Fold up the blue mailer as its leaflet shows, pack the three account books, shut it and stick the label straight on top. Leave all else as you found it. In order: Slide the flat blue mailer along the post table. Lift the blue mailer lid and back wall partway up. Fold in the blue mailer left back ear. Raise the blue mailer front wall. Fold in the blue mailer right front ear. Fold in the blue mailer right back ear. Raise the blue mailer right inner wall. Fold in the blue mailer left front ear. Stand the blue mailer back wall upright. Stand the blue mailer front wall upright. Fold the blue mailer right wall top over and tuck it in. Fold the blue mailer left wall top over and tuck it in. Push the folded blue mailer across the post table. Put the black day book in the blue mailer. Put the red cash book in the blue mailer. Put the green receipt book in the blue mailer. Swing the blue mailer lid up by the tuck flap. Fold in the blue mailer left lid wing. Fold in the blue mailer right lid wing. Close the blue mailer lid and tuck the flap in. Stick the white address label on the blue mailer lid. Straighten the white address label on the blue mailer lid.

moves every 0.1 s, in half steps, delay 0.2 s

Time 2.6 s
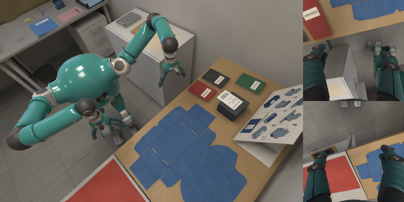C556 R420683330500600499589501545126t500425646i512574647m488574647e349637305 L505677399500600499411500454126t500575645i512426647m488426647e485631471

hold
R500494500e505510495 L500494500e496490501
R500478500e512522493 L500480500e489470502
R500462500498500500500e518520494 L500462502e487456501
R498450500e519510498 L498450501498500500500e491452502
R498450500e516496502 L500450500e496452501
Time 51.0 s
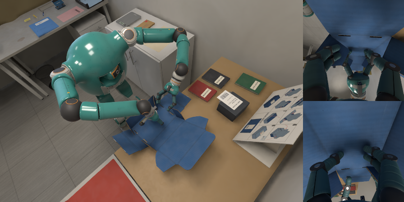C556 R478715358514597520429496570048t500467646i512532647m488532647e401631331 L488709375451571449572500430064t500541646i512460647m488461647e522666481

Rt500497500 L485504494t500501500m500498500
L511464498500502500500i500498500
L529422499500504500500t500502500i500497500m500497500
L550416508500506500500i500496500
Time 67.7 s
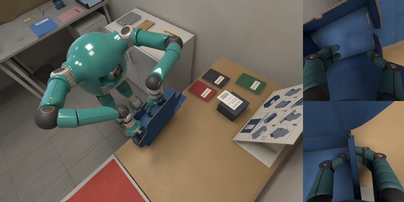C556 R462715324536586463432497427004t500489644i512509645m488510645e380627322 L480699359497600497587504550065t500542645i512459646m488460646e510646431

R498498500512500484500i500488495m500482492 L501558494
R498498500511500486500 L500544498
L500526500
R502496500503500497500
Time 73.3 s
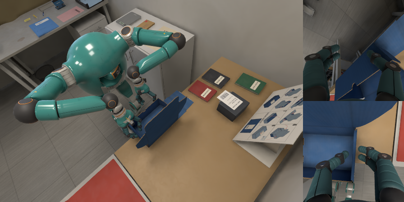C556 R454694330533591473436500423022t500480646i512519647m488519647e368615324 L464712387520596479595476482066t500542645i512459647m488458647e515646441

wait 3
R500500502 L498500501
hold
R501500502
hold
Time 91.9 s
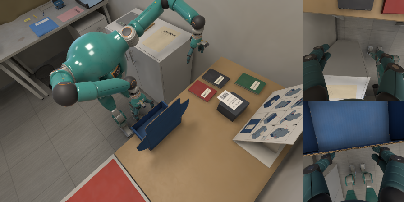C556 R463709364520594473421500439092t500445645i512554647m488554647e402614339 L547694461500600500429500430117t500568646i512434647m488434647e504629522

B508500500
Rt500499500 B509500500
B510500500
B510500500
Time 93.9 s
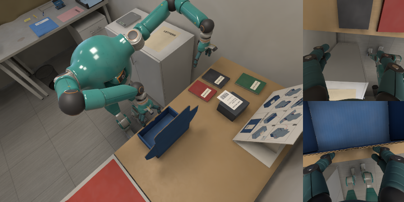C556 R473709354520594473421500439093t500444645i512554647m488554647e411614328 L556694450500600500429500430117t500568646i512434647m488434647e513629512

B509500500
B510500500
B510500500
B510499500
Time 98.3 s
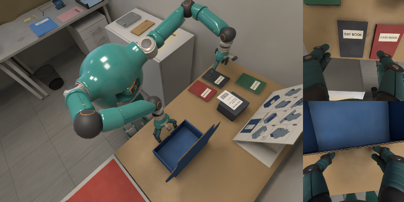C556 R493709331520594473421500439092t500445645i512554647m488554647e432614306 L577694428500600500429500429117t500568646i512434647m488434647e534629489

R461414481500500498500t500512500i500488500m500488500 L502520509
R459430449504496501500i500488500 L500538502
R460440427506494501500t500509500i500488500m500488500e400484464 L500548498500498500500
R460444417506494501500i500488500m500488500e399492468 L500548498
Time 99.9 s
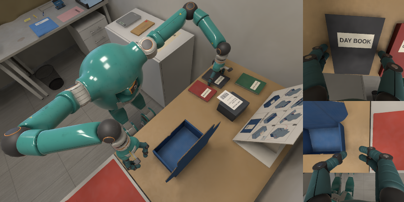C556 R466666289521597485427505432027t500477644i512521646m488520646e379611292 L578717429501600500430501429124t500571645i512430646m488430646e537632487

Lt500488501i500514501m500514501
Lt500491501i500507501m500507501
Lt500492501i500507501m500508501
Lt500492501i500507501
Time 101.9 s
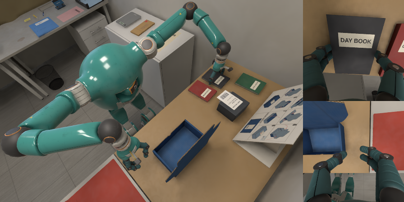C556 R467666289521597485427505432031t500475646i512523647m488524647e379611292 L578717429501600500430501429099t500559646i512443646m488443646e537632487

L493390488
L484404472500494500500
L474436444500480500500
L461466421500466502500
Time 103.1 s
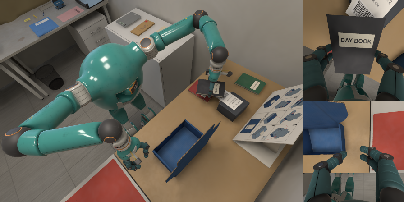C556 R467666289521597484427505432031t500475646i512523647m488524647e379611292 L557692388500600500477500403099t500560646i512443647m488443647e549634463

L445498392500456500500e504498390
L445498394500458500500e495502390
L440502397500458500500e487504390
L433502400498456500500e479500396
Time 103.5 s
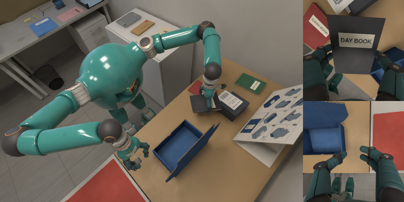C556 R467666289521597484427505432031t500475646i512523647m488524647e379610292 L545691364500600500510500401099t500560646i512443647m488443647e552636439

L427502400498456500500
L424504406500458500500
L421506407500456500500
L421506407498458500500
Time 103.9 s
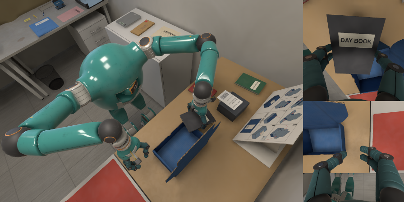C556 R467666289521597484427505432031t500475646i512523647m488524647e379611292 L531692342500600500541500409099t500560646i512443647m488443647e548636415

L426508406498472500500
L434508408498484500500
L459508441
hold
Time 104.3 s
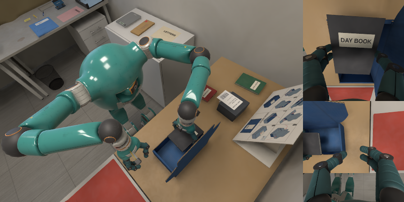C556 R467666289521597484427505432031t500475646i512523647m488524647e379611292 L513694321500600501565500424099t500560646i512443647m488443647e536637393

hold
hold
L500498500
hold
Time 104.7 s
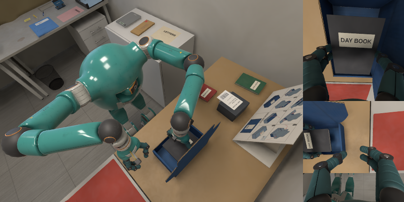C556 R467666289521597484427505432031t500475646i512523647m488524647e379611292 L508695314500600500568500426099t500560646i512443647m488443647e530638386

hold
L500498498
hold
hold
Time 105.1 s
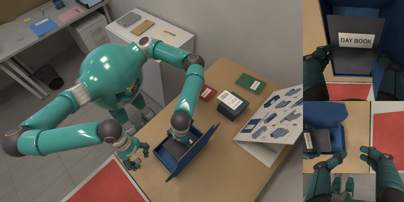C556 R467666289521597485427505432031t500475646i512523647m488524647e379611292 L508695314500600500567500426099t500560646i512443647m488443647e530638386

hold
L500536498
L503572495500498500500
L503584497
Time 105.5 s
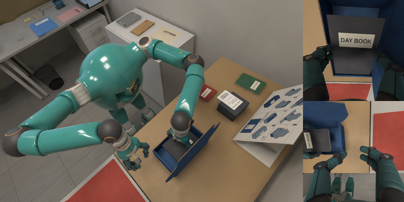C556 R467666289521597484427505432031t500475646i512523647m488524647e379611292 L508695313500600500567499426099t500560646i512443647m488443647e530638386

L500570498
L500554500
L500538502t500483501i500513501m500514501
L500520500t500494501i500505501m500505501
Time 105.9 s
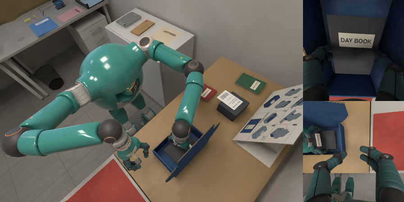C556 R467666289521597485427505432031t500475646i512523647m488524647e379611292 L508712313500600500568500427099t500560646i512443647m488443647e530647385

Lt500501500i500499500m500499500
Lt500502500i500498500m500498500
Lt500503500i500497500m500497500
Lt500504500i500496500m500496500
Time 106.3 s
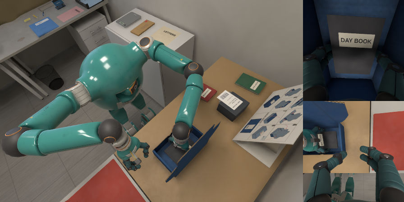C556 R467666289521597484427505432031t500475646i512523647m488524647e379611292 L509716313500600500568500427103t500562646i512442647m488442647e530649385

Li500495500m500495500
Lt500501500
Li500498500m500498500
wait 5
L500500502t500501499
hold
hold
Li500499499
hold
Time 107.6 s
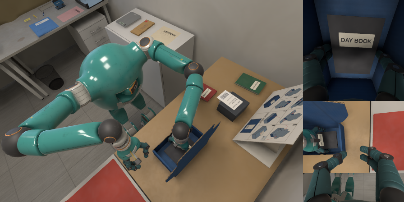C556 R467666289521597485427505432031t500475646i512523647m488524647e379611292 L508716313500600500568500427110t500564645i512437647m488437647e530649385

L500492500i500498499m500498499
L500450500
L501406502500502500500
L511398513500506500500e506438516
R500500500 L522416530500514500500t500503500i500497500m500498500e519448531
L542448557500528500500t500501500i500499500m500499500
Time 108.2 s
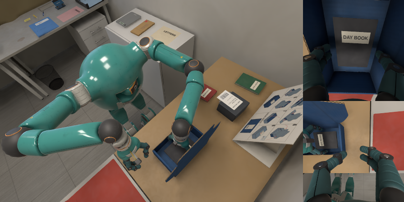C556 R467666289521597485427505432031t500475646i512523647m488524647e379611292 L509705313500600500568500426110t500564645i512437646m488437646e530644385

L559478580502540500500
L571492591502546500500
L570496593500548500500t500501500
L566496596500548500500
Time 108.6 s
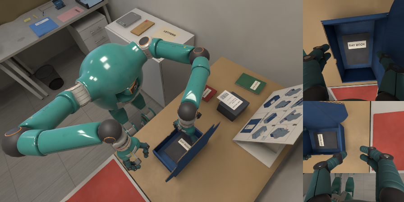C556 R467666289521597485427505432031t500475646i512523647m488524647e379611292 L517693325500600500552500414114t500566645i512435646m488435646e539637397

L563498599502548500500i500499500m500499500
L554498601502548500500
L547500606502548500500t500501500
L539502610502548500500
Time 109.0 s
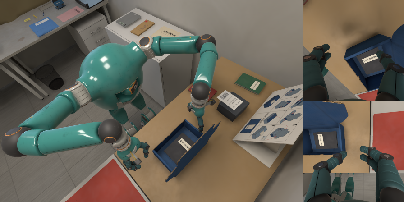C556 R467666289521597485427505432031t500475646i512523647m488524647e379611292 L532692345500600499518499402115t500567645i512435646m488435646e549637419

L533504611502548500500i500499500m500499500e502488612
L533502611500548500500
L533502611500548500500t500501500i500499500
L533504611502548500500
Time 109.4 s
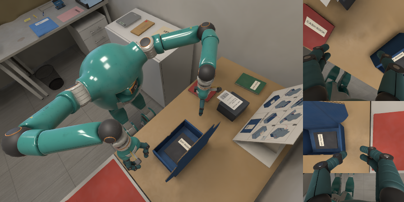C556 R467666289521597485427505432031t500475646i512523647m488524647e379611292 L541692369500600500481500402117t500568645i512434646m488433646e552636444

L531504610502548500500i500499501m500499501
L528512599500544500500
L525522584500536500500
L515518549502522500500
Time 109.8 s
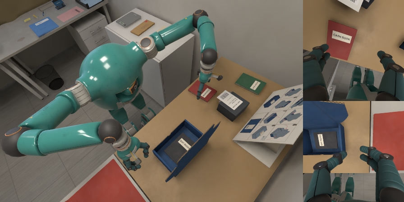C556 R467666289521597485427505432031t500475646i512523647m488524647e379610292 L549693394500600500448500415120t500569645i512432646m488432646e547633470

hold
hold
hold
R506488493493474504500 L500526500500502500500
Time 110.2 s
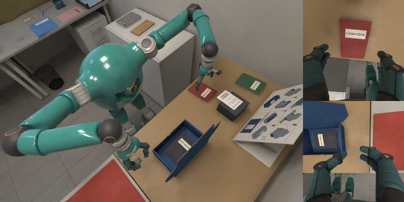C556 R467666289521597485427505432031t500475646i512523647m488524647e379610292 L552696406500600500434500425120t500569645i512432647m488432647e541631480

R514476485487448509500 L499554498500504500500t500501501i500499500m500499500
R517474481487438509500 L499564496500504500500
R517474481486436509500 L500562498500504500500
R517474481486436509500 L500550500
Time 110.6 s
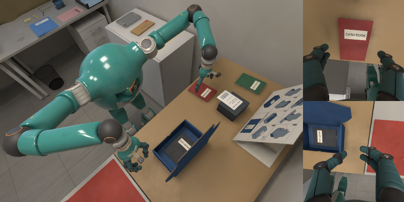C556 R468663287521597484441499419031t500475646i512523647m488524647e381610292 L552702405500600500432500426121t500570645i512432647m488431647e542633479

R516474483485436511500e518492504 L498540500
R516474483486438509500 L500536498
R515472481486438509500 L500534500
R515474481486438509500 L500520500
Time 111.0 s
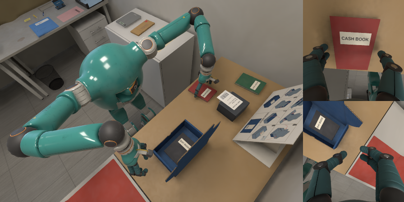C556 R472658283521597484486487402031t500475646i512523647m488524647e385610292 L552713405500600500431500428122t500570646i512431647m488431647e544636477

R514474483485436511500
R516474483485436511500 Lm500501500
R516476483487442509500e519494505 Lt500496500i500504500m500504500
R511486488492464506500 Lt500488500i500512500m500512500
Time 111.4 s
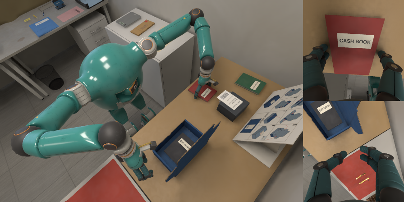C556 R475652279521597484533478408031t500475646i512523647m488524647e389610292 L552717405501600500431500427123t500570646i512430647m488430647e544637477

R505494497496486501500 Lm500513500
Lt500488501i500514501m500514501
R500500498500500500500 Lt500490501i500513501m500513501
Lt500491501i500507501m500502501
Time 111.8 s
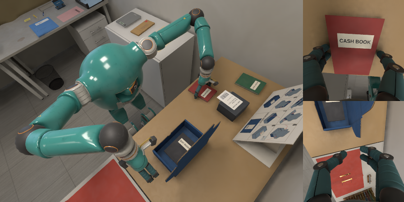C556 R477648277521597484559475423031t500475646i512523647m488524647e392609293 L552717405501600500431500427112t500566645i512436646m488436646e544637477

R502500500 Lt500491501i500507501
Lt500502501i500503501m500503501
Lt500495502i500509501m500510501
L501510502500500502500t500487502i500515501m500517501
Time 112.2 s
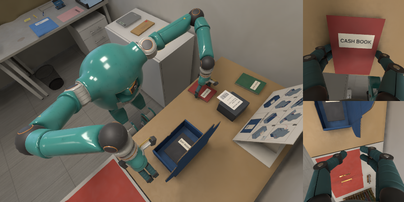C556 R477648277521597484559475423031t500475646i512523647m488524647e392609293 L552717405501600500431501427102t500561645i512441646m488441646e544637477

L500510502t500479502i500518501m500519501
hold
Lt500477501i500520501m500520501
hold
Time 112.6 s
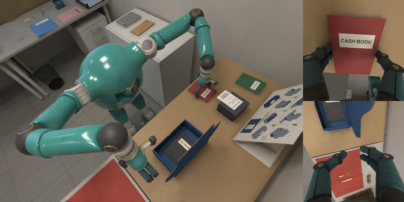C556 R477648277521597484559475423031t500475646i512523647m488524647e392609293 L553717405501600500431500427100t500561646i512444646m488443646e544637477

Lt500477500
L498502500
L498460500
L498412500
L496394489
L492408473500496500500
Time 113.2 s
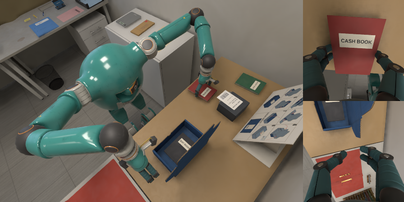C556 R478648277521597484559475423031t500475646i512523647m488524647e392609293 L552711405500600500431500427099t500560646i512444646m488444646e544636477

L488434446500478500500e519492453
L482460420500456500500e532502425
L477480400502446500500e538510400
L472494393502446500500
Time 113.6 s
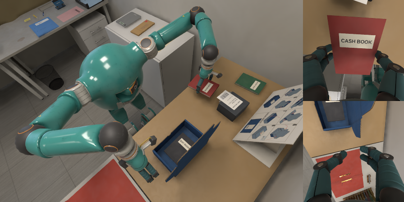C556 R478648277521597484559475423031t500475646i512523647m488524647e392609293 L550693396500600500440500420099t500561646i512444646m488444646e544633474

L472498384500444500500
L472498384498444500500
L470498386498444500500
L465498389500444500500e492500387
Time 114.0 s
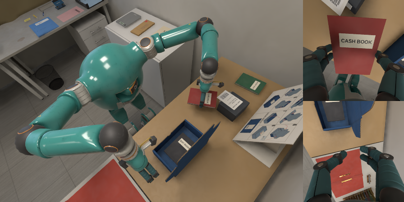C556 R478648277521597484559475423031t500475646i512523647m488524647e392609293 L544692372500600500478500402099t500561646i512444646m488444646e552636450

L456500393500444500500
L444502398499446498500
L434504404499446498500
L429504409498444500500
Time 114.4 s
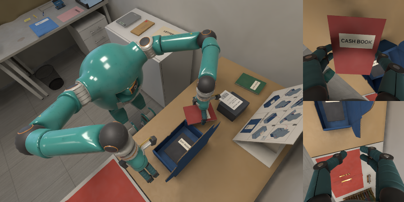C556 R478648277521597484559475423031t500475646i512523647m488524647e392609293 L535692348500600501520501402099t500561646i512444646m488444646e550636425

L426506412498444500500
L425506410498448500500
L428508407500464500500
L435510410500482500500
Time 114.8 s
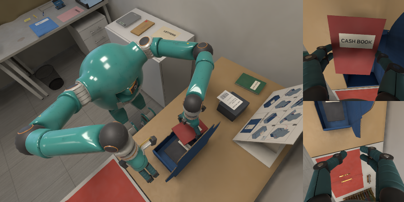C556 R478648277521597484559475423031t500475646i512523647m488524647e392609293 L519693328500600500558500418099t500561646i512444646m488444646e542637403

L462506446498492500500
L488502483
R501500502
hold
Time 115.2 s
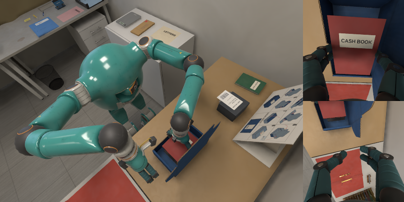C556 R477648277521597484559475423031t500475646i512523647m488524647e392609293 L508695313500600501568500427099t500561646i512444646m488444646e529639385

L500498500
hold
L500498500
L500498500
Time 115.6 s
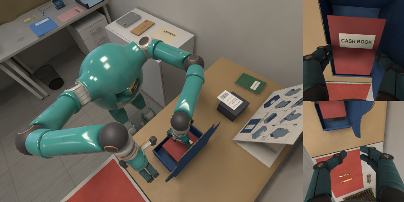C556 R478648277521597484559475423031t500475646i512523647m488524647e392609293 L508695313500600500568500427099t500561646i512444646m488444646e530639386

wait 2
L502532499
L502566499500502500500
L502572499
L500558498e502522500
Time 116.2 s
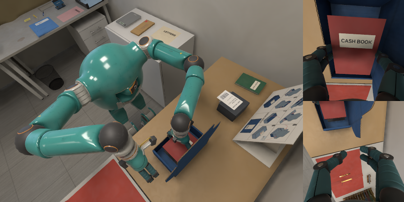C556 R477648277521597484559475423031t500475646i512523647m488524647e392609293 L508700313500600500568500427099t500561646i512444646m488444646e530640386

L500544500
L500530502t500483502i500514501m500514501
L500516500t500494501i500505501m500505501
Lt500501500i500499500m500499500
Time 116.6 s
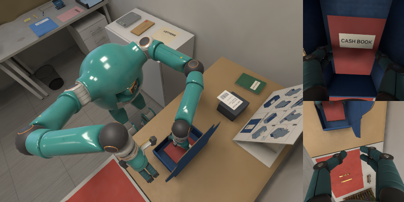C556 R478648277521597484559475423031t500475646i512523647m488524647e392609293 L508712313500600500567500426099t500561646i512444646m488444646e530646385

Lt500502500i500498500m500498500
Lt500503500i500497500m500497500
Lt500504500i500496500m500496500
Li500494500m500494500
Lt500501500m500496500
